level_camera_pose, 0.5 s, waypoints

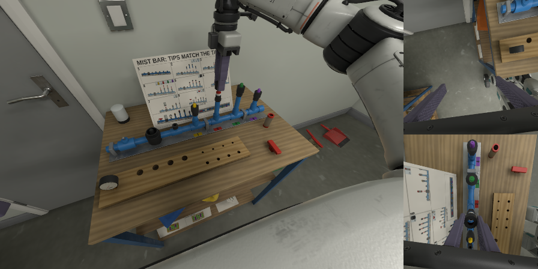R 65 253 468, 0 100 0, 23 0 -97, 30. L -444 278 38, 0 100 0, 95 0 31, 128. Base. Head -18 49. Camera 468, 0 75 66, 100 0 0
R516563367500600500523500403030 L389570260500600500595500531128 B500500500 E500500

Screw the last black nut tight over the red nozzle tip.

R516567367500600500523500403000
